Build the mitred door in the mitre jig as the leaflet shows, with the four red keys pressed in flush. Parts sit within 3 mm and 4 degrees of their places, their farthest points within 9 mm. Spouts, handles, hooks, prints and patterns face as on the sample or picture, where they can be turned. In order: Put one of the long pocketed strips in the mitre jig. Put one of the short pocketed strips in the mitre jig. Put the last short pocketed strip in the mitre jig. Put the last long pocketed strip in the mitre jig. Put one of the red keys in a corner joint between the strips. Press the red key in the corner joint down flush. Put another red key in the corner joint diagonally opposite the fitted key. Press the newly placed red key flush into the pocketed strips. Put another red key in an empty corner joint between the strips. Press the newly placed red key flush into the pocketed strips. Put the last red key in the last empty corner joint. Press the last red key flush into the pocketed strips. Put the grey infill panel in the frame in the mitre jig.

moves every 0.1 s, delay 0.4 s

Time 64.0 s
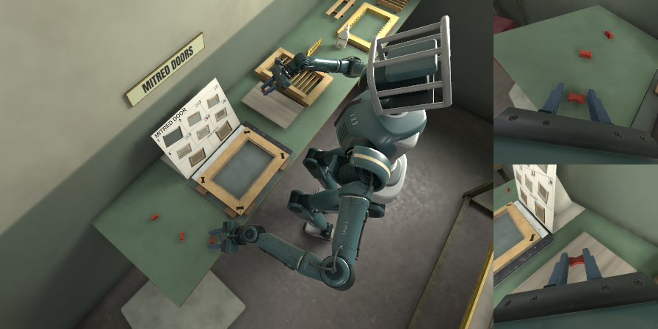C564 R523761475425561474467500594027e634751505 L467778301420560501502501600036e567710266

L500499500
L500490501
L500479501e508498497
L500474501e508496497
L500476500
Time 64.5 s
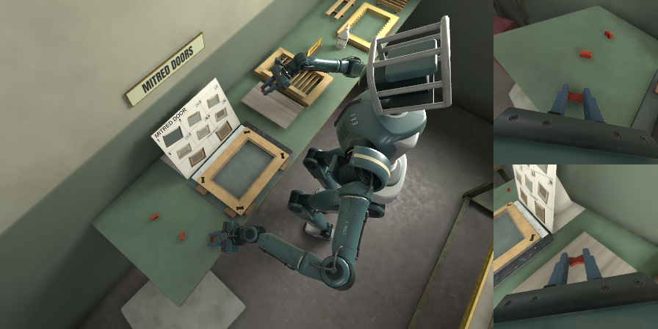C564 R523761475425561474467500594027e634751505 L467778301420561501503501600027e567710266

L500484500
hold
hold
hold
